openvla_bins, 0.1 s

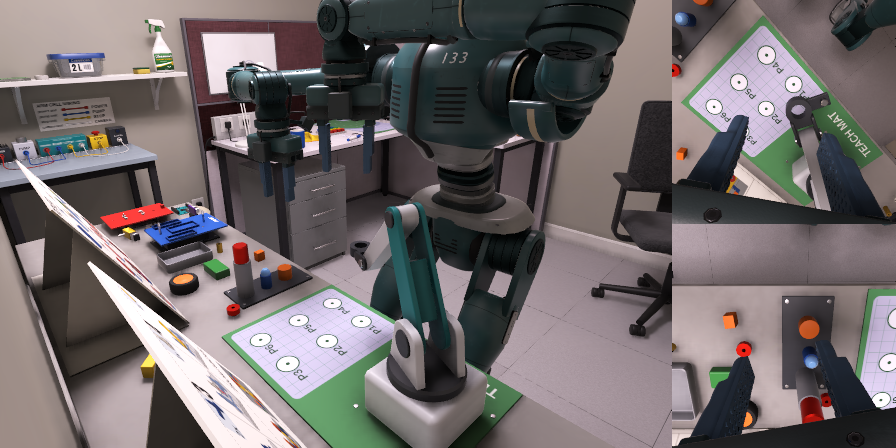R -120 -65 872, 4 92 39, 81 20 -55, 50. L 18 -96 665, 3 92 38, 97 7 -25, 56. Base. Camera 452, -3 -92 -38

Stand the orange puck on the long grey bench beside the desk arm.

129 142 127 128 126 127 116 129 134 127 128 115 122 129 128 128 128
